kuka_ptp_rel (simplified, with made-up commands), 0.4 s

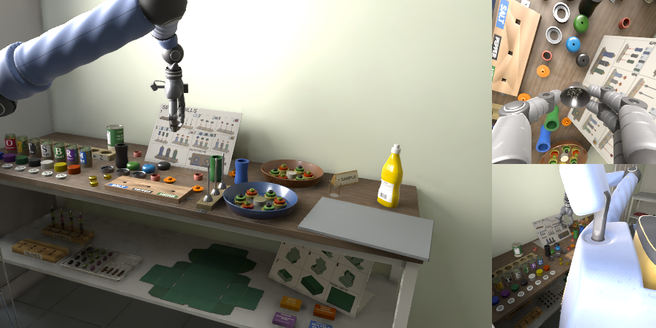R joints 42 126 -45 123 -68 19 113, 368 -752 210, 17 -4 -98, 97 -17 17, 42, tips 0 -32 177, 15 32 178, -15 33 178. Torso joints 548. Base. Camera -1200 -716 577, 93 -19 -32, -18 -98 5

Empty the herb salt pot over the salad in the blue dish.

PTP_REL {A1 4.50, A2 5.32, A3 -9.71, A4 -5.15, A5 1.31, A6 3.69, A7 -1.17}
GRIP(27.7)
